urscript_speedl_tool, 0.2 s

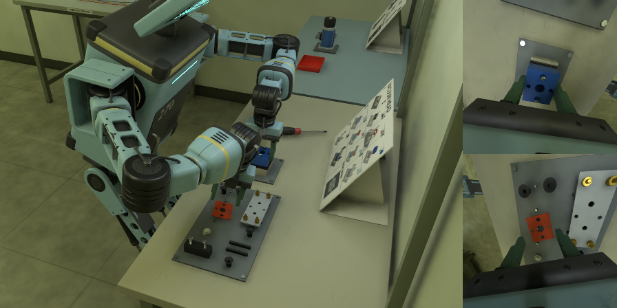R -9 794 921, -21 98 4, 97 22 -13, 62. L 108 796 1143, 0 100 0, -94 0 35, 54. Base. Camera 856, 0 57 82, 100 -1 0

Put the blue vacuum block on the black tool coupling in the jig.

speedl(in_tool([0.000, 0.000, 0.000, 0.00, 0.00, 0.00]), a=5) # right
rq_move(112) # right
speedl(in_tool([0.000, 0.000, 0.005, 0.00, 0.00, 0.00]), a=5) # left
rq_move(102) # left
set_base([0.000, 0.000, 0.00])
